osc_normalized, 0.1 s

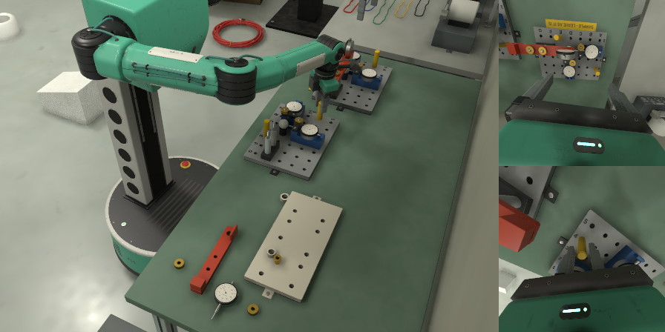R 555 190 73, 0 0 -100, 78 -63 0, 28. L 551 502 272, 0 0 -100, 0 100 0, 110. Base. Camera 1019 -975 1028, -38 60 -71, 85 53 0

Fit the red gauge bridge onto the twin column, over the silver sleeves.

[0.000, -0.004, 0.107, 0.000, 0.000, 0.000, 0.48, 0.000, 0.000, 0.000, 0.000, 0.000, 0.000, -1.00, 0.000, 0.000, 0.000]
